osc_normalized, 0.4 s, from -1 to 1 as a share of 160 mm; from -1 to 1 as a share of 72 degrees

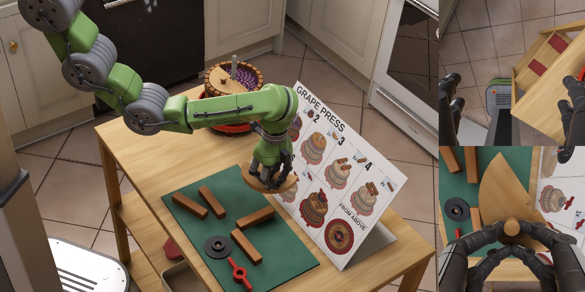R 182 -673 174, 0 -1 -100, 84 -54 0, 10, tips 18 -13 146, 18 13 146, -18 4 146, -18 -6 146. L 619 -54 282, 0 0 -100, 0 -100 0, 126, tips 18 74 147, 18 -74 147, -18 -74 147, -18 74 147. Base. Camera -827 -943 1328, 66 27 -71, 38 -92 1

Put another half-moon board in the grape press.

[0.591, 0.286, 0.225, 0.003, 0.001, 0.472, 1.00, 0.000, 0.000, 0.000, 0.000, 0.000, 0.000, 0.000, 0.000, 0.000, 0.000, 0.000, 0.000, 0.000, 0.000, 0.000, 0.000, 0.000, 0.000, -1.00, 0.000, 0.000, 0.000, 0.000, 0.000, 0.000, 0.000, 0.000, 0.000, 0.000, 0.000, 0.000, 0.000, 0.000, 0.000]
